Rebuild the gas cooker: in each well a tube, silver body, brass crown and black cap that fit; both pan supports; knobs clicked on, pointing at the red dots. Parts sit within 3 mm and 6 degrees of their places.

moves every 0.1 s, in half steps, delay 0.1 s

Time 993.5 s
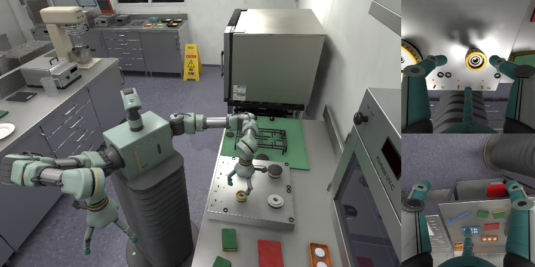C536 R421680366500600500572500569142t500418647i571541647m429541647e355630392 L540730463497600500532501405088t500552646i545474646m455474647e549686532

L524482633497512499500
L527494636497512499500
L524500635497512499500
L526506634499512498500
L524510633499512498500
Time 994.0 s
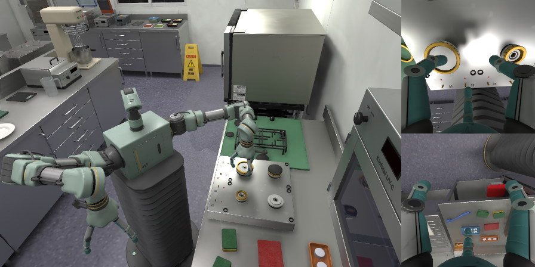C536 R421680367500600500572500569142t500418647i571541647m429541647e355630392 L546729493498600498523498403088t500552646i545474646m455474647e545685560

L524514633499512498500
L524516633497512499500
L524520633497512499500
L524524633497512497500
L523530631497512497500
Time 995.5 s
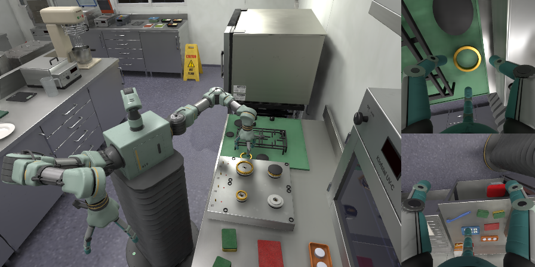C536 R421680367500600500572500569142t500418647i571541647m429541647e355630392 L556750544500600495508495400088t500552646i545474646m455474647e514688604

hold
hold
L498508501
L500518500500502500500
L500530500e506508498
L500536500e504508499
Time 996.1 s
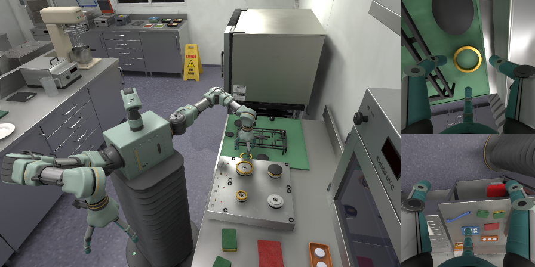C536 R421680367500600500572500569142t500418647i571541647m429541647e355630392 L557753545500600495507495400088t500552646i545474646m455474647e514688604

L498538501e504508499
L496534499e504504499
L496530499e506502498
L497526499e507502496
L498520501e507502496
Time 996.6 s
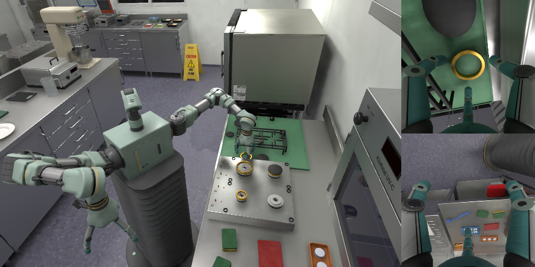C536 R421680367500600500572500569142t500418647i571541647m429541647e355630392 L556761544500600495507495400088t500552646i545474646m455474647e515690603

L498514501e505502496
L498508501499500498500e504502499
Le504500499
hold
hold
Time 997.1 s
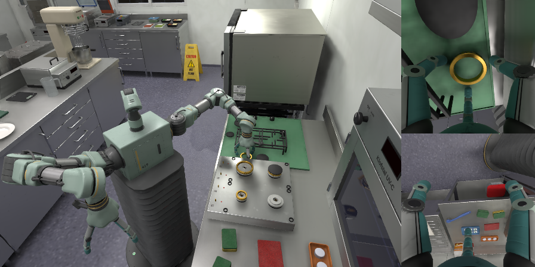C536 R421680367500600500572500569142t500418647i571541647m429541647e355630392 L557762544501600495507495400088t500552646i545474646m455474646e515690603

hold
hold
L499500504t500495500i496503500m505503500
L500500506
L501500510t500495500
L503500510i496502500
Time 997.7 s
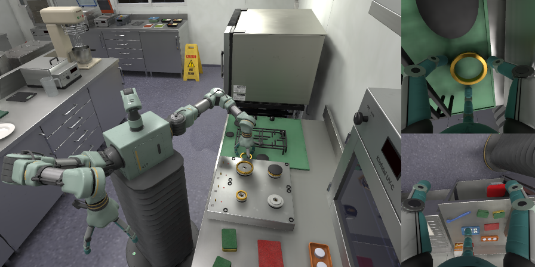C536 R421680367500600500572500569142t500418647i571541647m429541647e355630392 L557763545500600495507495400083t500548646i544476646m456476646e515690603

L502500508502500499500t500492499i489506499m511505499
L502500506504500501500t500481497i476512495m524513495
L499502504506500500500t500473493i468517489m533518489
L499500503509500501500t500503501i504497501m496497501
Lt500505501i506497501m495496501
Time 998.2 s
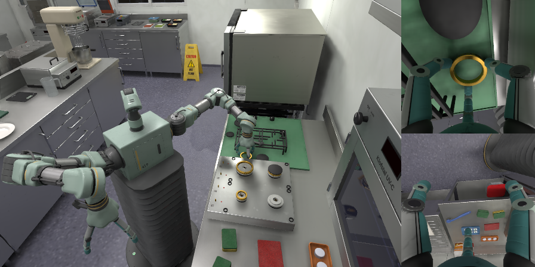C536 R421680367500600500572500569142t500418647i571541647m429541647e355630392 L557763546500600498506498400067t500542646i535479646m464480646e516690602

Li507496501m494496501
Lt500503501i506497501m495497501
Li506497501
Li506497500
Lt500502500i505496500
Lt500495500i497501500m504502500
L499498503
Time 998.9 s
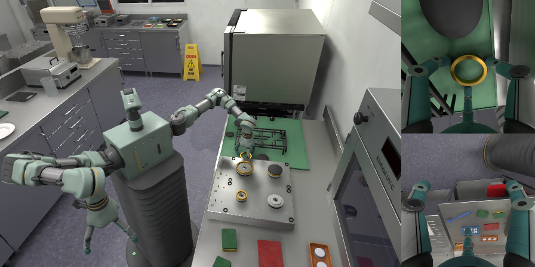C536 R421680367500600500572500569142t500418647i571541647m429541647e355630392 L557763546500600500506500400076t500545647i541478647m459476647e517689602

Li495502500m504503500
Lt500501500m504503500
Lt500492498i491504498m508505498
Lt500483495i481510494m520511494
Lt500476493i473515490m528516490
Lt500480494i476513492m524514492
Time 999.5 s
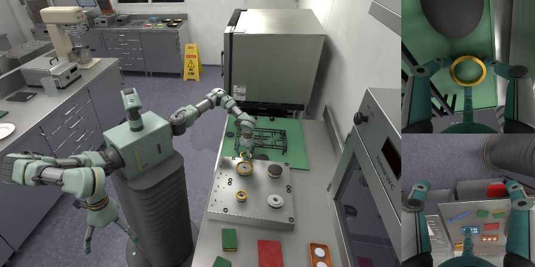C536 R421680367500600500572500569142t500418647i571541647m429541647e355630392 L557763546500600500506500400066t500540646i536480646m463479646e517689602

Lt500483496i479511494m520512494
Lt500486497i483509496m517510496
Lt500488498i485508497m515509497
Lt500490498i487507497m513508497
L498486501i488506497m512507497
L498466501t500491498i489505498m511506498
L499440496m510506498
L500414487t500492498
L502398468m511506498
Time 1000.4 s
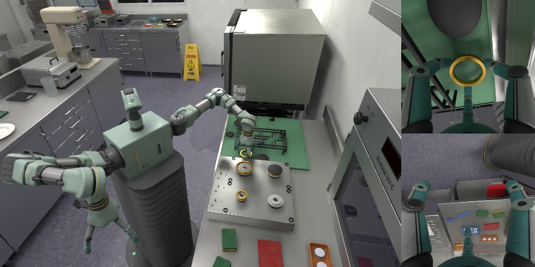C536 R421680367500600500572500569142t500418647i571541647m429541647e355630392 L558756546500600500507500400067t500540646i536479646m463478646e516689602

L508390441
L515400409
L520418386t500491498i488507497m513507497
L524438371e590500395
Re501496497 L526454364i487507497e587494384
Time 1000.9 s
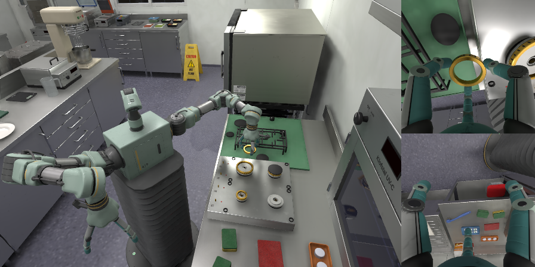C536 R421680367500600500572500569142t500418647i571541647m429541647e355630392 L561737528500600500507500400067t500540646i536479646m463478646e529688590

L524466360
L524474358
L526480357
L525484355
L525488355
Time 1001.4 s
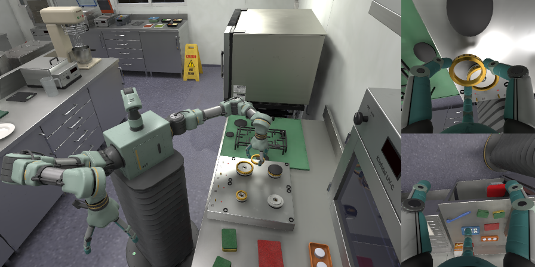C536 R421680367500600500572500569142t500418647i571541647m429541647e355630392 L567732499499600500507500400067t500540646i536479646m463478646e544687564

L525490355
L526494357
L526496357
L526500359499502498500
L525504362
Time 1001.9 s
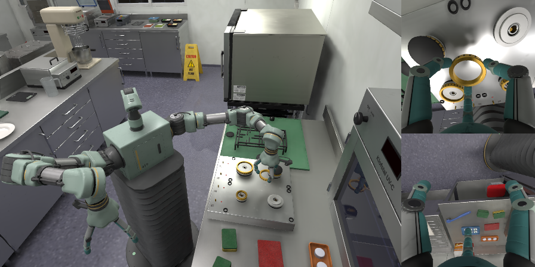C536 R421680367500600500572500569142t500418647i571541647m429541647e355630392 L573732469499600500506500400067t500540646i536479646m463478646e549685534

L523508375
L518512391
L514514420
L508520447
L504516473
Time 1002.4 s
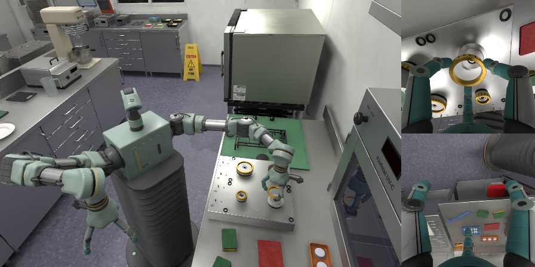C536 R421680366500600500572500569142t500418647i571541647m429541647e355630392 L577735446500600501506501400067t500540646i536479646m463478646e547685510

L501510489
hold
hold
hold
L499510503
L501520502
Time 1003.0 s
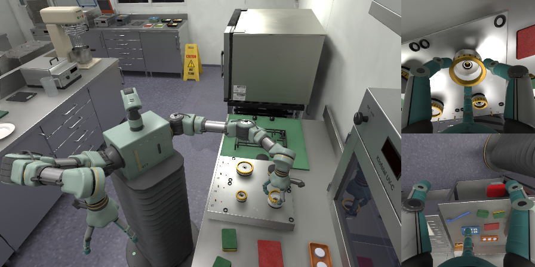C536 R421680367500600500572500569142t500418647i571541647m429541647e355630392 L578737445500600500506500400067t500540646i536479646m463478646e547686508

L501530502498500501500
L501528502
L499522503
L497516503i487506497m513506497
hold
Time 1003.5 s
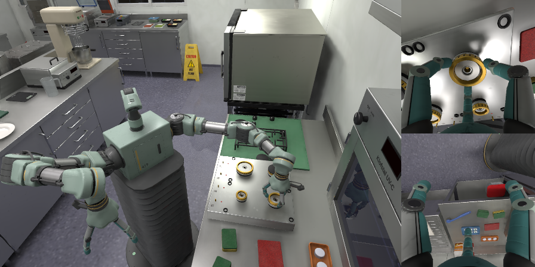C536 R421680367500600500572500569142t500418647i571541647m429541647e355630392 L578742445500600500506500400067t500540646i536479646m463478646e547689509

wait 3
Lt500493499i490504498m510505498
Lt500498500i497501500m503502500
Lt500501500i501500500m499500500
Lt500502500i502499500m498499500
Lt500503500i503499500m497498500
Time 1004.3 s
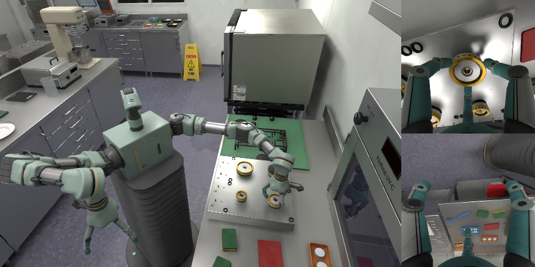C536 R421680366500600500572500569142t500418647i571541647m429541647e355630392 L578743445500600499506499400070t500541647i537479646m462478646e547690509

L499498503t500504500i503498500m497498500
Lt500511500i508495500m492495500
Lm494497500
hold
hold
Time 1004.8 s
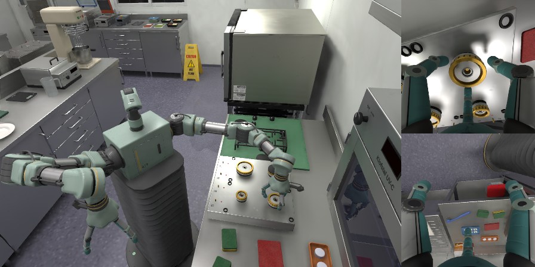C536 R421680367500600500572500569142t500418647i571541647m429541647e355630392 L578743445500600499506499400088t500552647i545474646m455474646e547690509

hold
L499496503
L499490503
L498474507
L499458515
L499450542
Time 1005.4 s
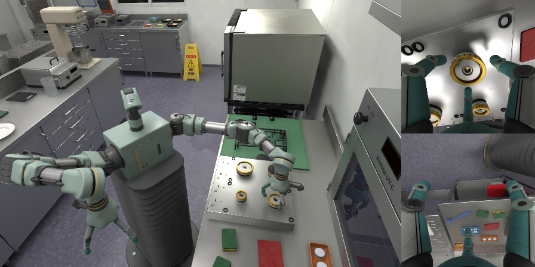C536 R421680366500600500572500569142t500418647i571541647m429541647e355630392 L578739446500600499506499400090t500553647i546473646m454474646e547688510

L500452573
L501462609
L504470631498500501500
L505480646
L506484649498498501500
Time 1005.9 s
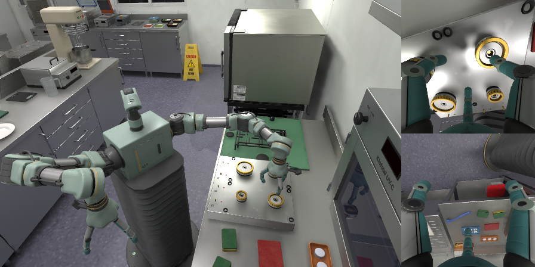C536 R421680367500600500572500569142t500418647i571541647m429541647e355630392 L579733469500600498506498400090t500553647i546473646m454474646e549685531

L504488650498498501500
L503492648
L503494646498500501500
L503498646498500501500
L503500648
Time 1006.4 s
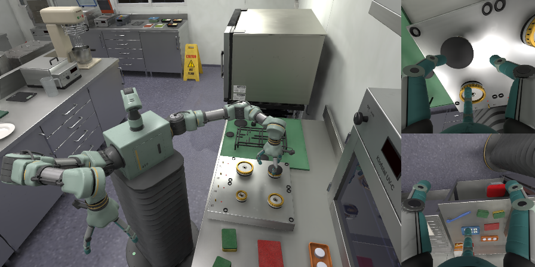C536 R421680367500600500572500569142t500418647i571541647m429541647e355630392 L580732499500600497507497400090t500553647i546473646m454474646e545685559

L503506648497498499500
L503512648
L504522644
L503536633498500501500
L502552619
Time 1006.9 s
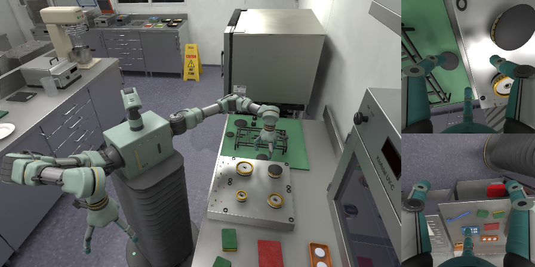C536 R421680367500600500572500569142t500418647i571541647m429541647e355630392 L581736529501600495507495400090t500553647i546473646m454474646e535687581

L500566592
L499570563
L498560534
L499546515
L497526505
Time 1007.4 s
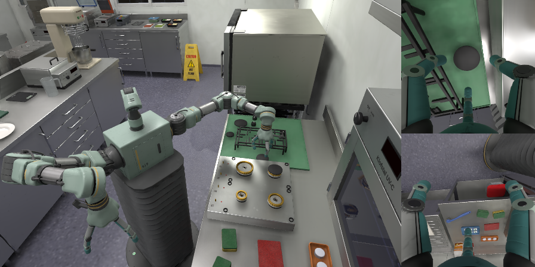C536 R421680367500600500572500569142t500418647i571541647m429541647e355630392 L582749540500600495507495400090t500553647i546473646m454474646e529689590

hold
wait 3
L497496499
hold
L497496497
hold
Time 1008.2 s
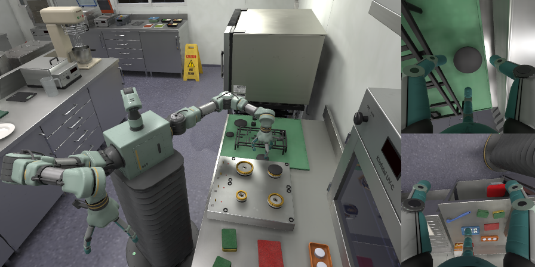C536 R421680367500600500572500569142t500418647i571541647m429541647e355630392 L582750540500600495507495400090t500553647i546473646m454474646e529689590

hold
hold
L497506499
L497518499
L497530499
L497536499
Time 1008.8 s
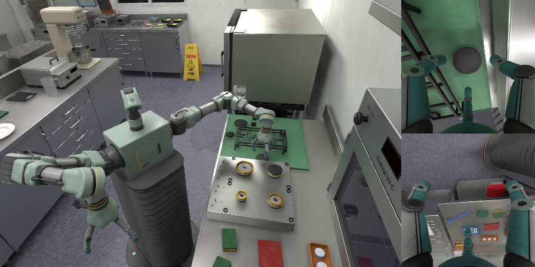C536 R421680367500600500572500569142t500418647i571541647m429541647e355630392 L582752539500600495507495400090t500553647i546473646m454474646e529689589

L498536501
L498534501
L498530501
L496526501
L496518501
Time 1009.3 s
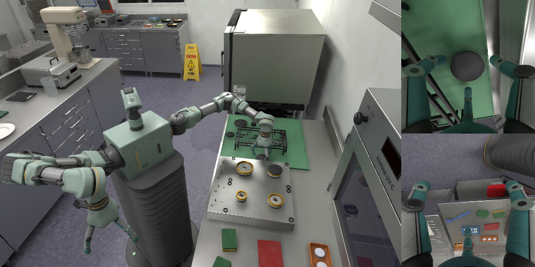C536 R421680367500600500572500569142t500418647i571541647m429541647e355630392 L582760539500600495507495400090t500553647i546473646m454474646e530690589

L497512499
L497506499
hold
hold
hold
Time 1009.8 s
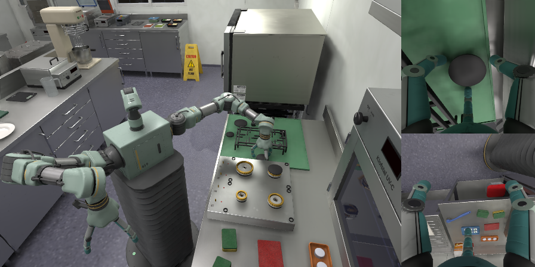C536 R421680367500600500572500569142t500418647i571541647m429541647e355630392 L582762539500600495507495400090t500553647i546473646m454474646e530691588

Lm499500500
hold
L497498503
hold
Lm499499500
Li501499501
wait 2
L497500505t500495500i496502500m504503500
L498500507
L497500509t500495500m504503500
L497498509t500497500i495501500m504502500
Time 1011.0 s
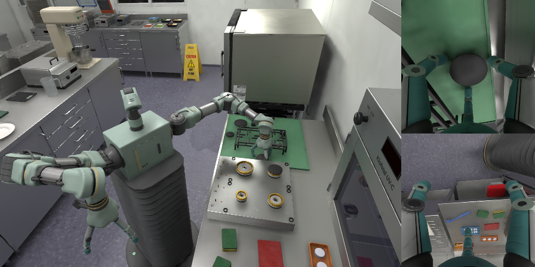C536 R421680367500600500572500569142t500418647i571541647m429541647e355630392 L582762540501600495507495400083t500548647i545476647m456476646e529690589

L496500508503498501500t500492499i488505499m511505499
L497500505504498501500t500481497i475512495m524513495
L497500503506498500500t500500501i499498500m500499500
L498500501506500500500t500503501m495497501
L498500501506500500500t500503500i505496500m494497501
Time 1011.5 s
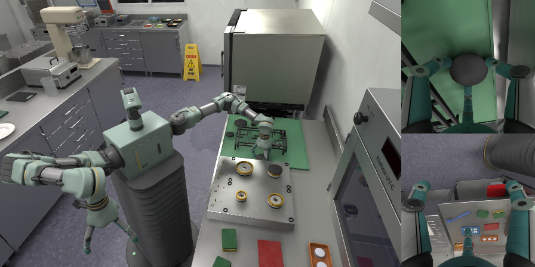C536 R421680367500600500572500569142t500418647i571541647m429541647e355630392 L582763541501600498507498400073t500546647i538479646m462478646e530691588

hold
Lt500503500i504496500
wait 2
L499496503t500499500i499499500m501501500
Lt500484497i480511495m520511495
Lt500469491i462521485m537521485
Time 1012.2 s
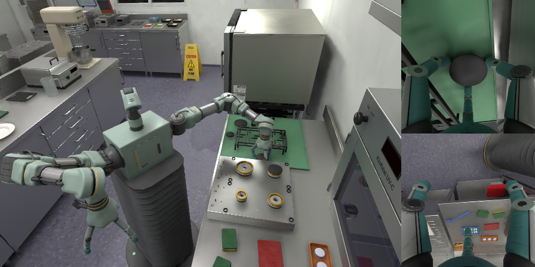C536 R421680367500600500572500569142t500418647i571541647m429541647e355630392 L582763541500600500507500400075t500545646i540478647m461477646e530691588

L498494501t500463486i457525477m543525477
Lt500469489i463521483m537522482
Lt500474492i469518487m531519487
Lt500479494i474515491m525516491
Lt500482496i478513493m521514493
Lt500484497i481512495m519513495
Lt500485497i482511495m518512495
Lt500486497i483510496m517511495
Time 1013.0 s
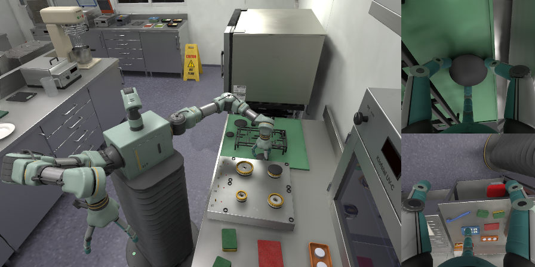C536 R421680367500600500572500569142t500418647i571541647m429541647e355630392 L582763541500600500507500400068t500543646i536479646m464479646e530691588

L496492501i484510496
L496478501
L497456499
L498428492
L496406482
L495392459
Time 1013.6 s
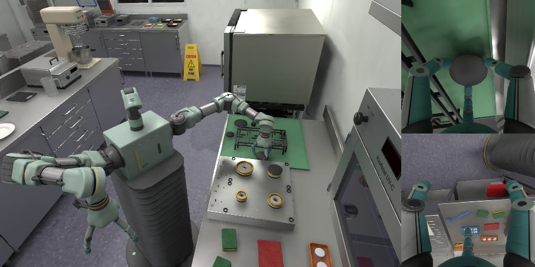C536 R421680367500600500572500569142t500418647i571541647m429541647e355630392 L582756540500600500508500400069t500543646i537479646m464479646e530690588

L494390435t500485497i483511495
L493400408
L493416387
L491434373
L490448365
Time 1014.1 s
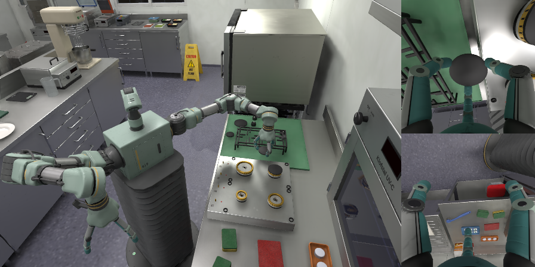C536 R421680367500600500572500569142t500418647i571541647m429541647e355630392 L581736524500600500507500400069t500543646i537479646m464479646e538688577

L490460363
L491466360e545482385
L491472360e539478378
L490476358
L490482358
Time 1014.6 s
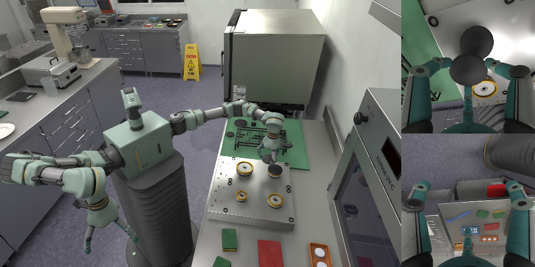C536 R421680367500600500572500569142t500418647i571541647m429541647e355630392 L580729496500600500507500400069t500543646i537479646m464479646e547684554

L490484358
L490488358
L490494358
L491500362
L492508370
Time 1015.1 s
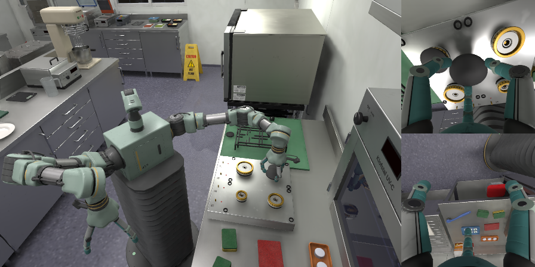C536 R421680367500600500572500569142t500418647i571541647m429541647e355630392 L579727463500600500508500400068t500543646i537479646m464479646e549681526

L492520391
L493528414i484511496m516512495
L496532447497500499500
L495530472
L498520492
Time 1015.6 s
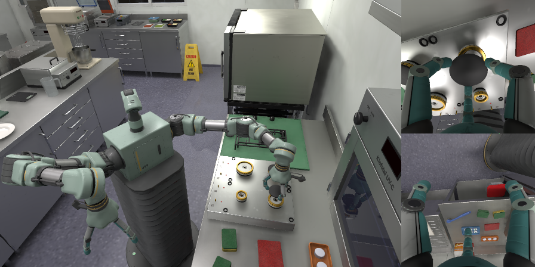C536 R421680366500600500572500569142t500418647i571541647m429541647e355630392 L578733446500600500507500400069t500543646i537479646m463479646e546684509

hold
L499500503
hold
hold
L499508503
L497518505
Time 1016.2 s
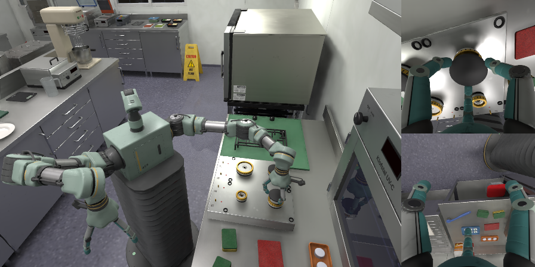C536 R421680366500600500572500569142t500418647i571541647m429541647e355630392 L578735445500600499507499400069t500543646i537479646m463479646e547685509

L497526505
L497526505i484512495m517512495
L499522503
L499516503
hold
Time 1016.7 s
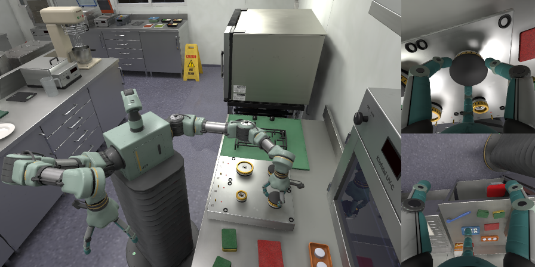C536 R421680367500600500572500569142t500418647i571541647m429541647e355630392 L578741446500600499508499400069t500543646i537480646m464480646e547689510

L496500501502500499500
hold
hold
L499498503
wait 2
Lt500488498i488509497m513509497
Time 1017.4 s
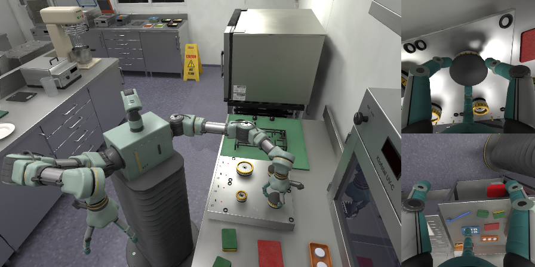C536 R421680367500600500572500569142t500418647i571541647m429541647e355630392 L578741446500600500508500400072t500545646i538479646m462479646e547689509

Lt500496499i496503499m504503499
Lt500501500i501500500m499500500
Lt500502500i502499500m498499500
Lt500503500i503498500m497498500
Lt500504500i503498500m497498500
Lt500506500i505496500m494496500
Lt500504500
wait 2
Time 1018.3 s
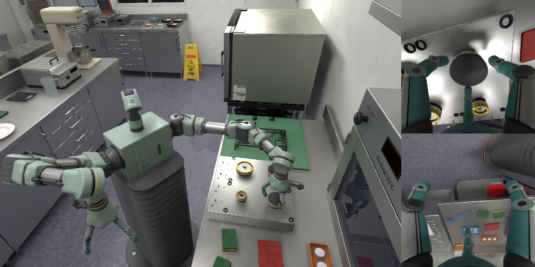C536 R421680367500600500572500569142t500418647i571541647m429541647e355630392 L578741446501600500508500400085t500551646i544475646m456475646e547689509

L497496503
L497494503
L497490503
L497476505
L497460509
L490448533e505484528
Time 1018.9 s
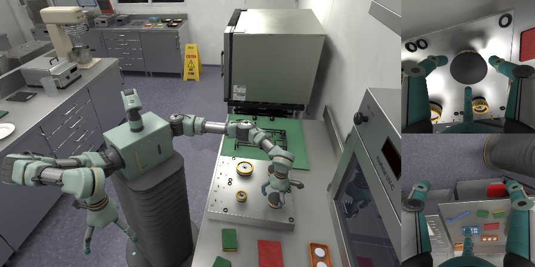C536 R421680366500600500572500569142t500418647i571541647m429541647e355630392 L578737446501600500508500400086t500551646i544475646m456475646e547687510

L482448561e512482557
L474458595500498500500e516492596
L471472619500496500500
L467484632
L464492637500494500500
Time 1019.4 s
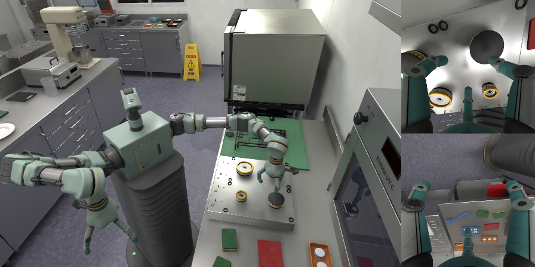C536 R421680367500600500572500569142t500418647i571541647m429541647e355630392 L572731467501600500509500400086t500551646i544475646m456475646e549685530

L462494636501494502500
L462498636501494502500
L462500636501494502500
L462502636
L462504636501494502500
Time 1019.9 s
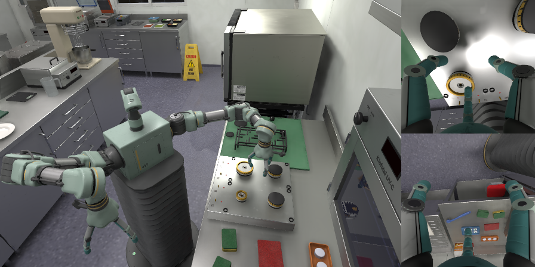C536 R421680367500600500572500569142t500418647i571541647m429541647e355630392 L565731495501600500513500401086t500551646i544475646m456475646e545686558

L462506636501494502500
L462506636501494502500
L462506636500494500500
L461506634500494500500
L461508634
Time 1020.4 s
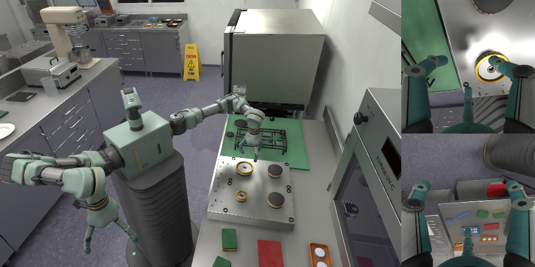C536 R421680367500600500572500569142t500418647i571541647m429541647e355630392 L558732520501600500517499401086t500551646i544475646m456475646e533687585

L461510634501494502500
L462510636
L462510636502494499500
L461512634502494499500e395504584
L461512634502494499500
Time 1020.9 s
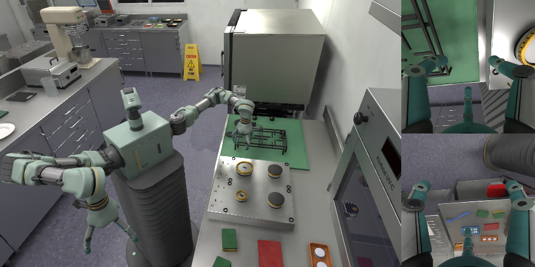C536 R421680367500600500572500569142t500418647i571541647m429541647e355630392 L551735548501600500521500402086t500551646i544475646m456475646e512687606

L463514634500494500500
L463514634500494500500
L463516634500494500500e386498551
L461520634501494502500e393498541
L462522632501494502500e399498532
